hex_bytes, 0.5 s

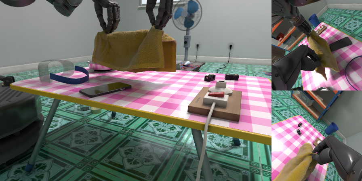R 74 -26 609, 1 100 3, 94 0 -34, 0, tips 16 32 124, 22 48 125, 3 45 124, -13 47 121, -27 49 109. L -110 -23 732, 0 100 0, -83 0 56, 0, tips 15 -44 124, 21 -60 125, 4 -57 126, -13 -52 122, -28 -54 109. Camera 492, 0 28 96, 100 1 0

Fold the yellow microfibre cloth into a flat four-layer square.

3BA6F47C58037D388FFFF800800800800800800800800800800800800800800800C0A8027CF80C800891FFF800800800800800800800800800800800800800800800
